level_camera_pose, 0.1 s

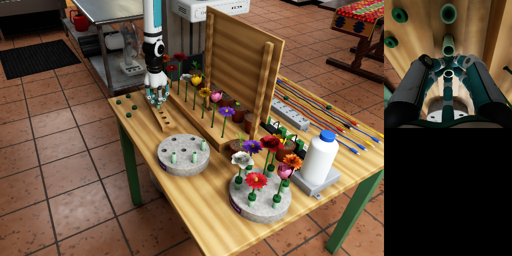R -150 706 1109, 0 100 0, 86 0 -52, 13, tips 0 -14 146, 15 -4 146, 9 12 147, -8 11 147, -13 -4 146. Base. Camera 1578, 1 61 79, 100 -1 0
R462677527500600500586500448013t500500500i500500500m500500500r500500500l500500500 B500500500

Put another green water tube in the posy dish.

R463674527500600500586500448000t500507496i492502495m494491494r506492495l507503496
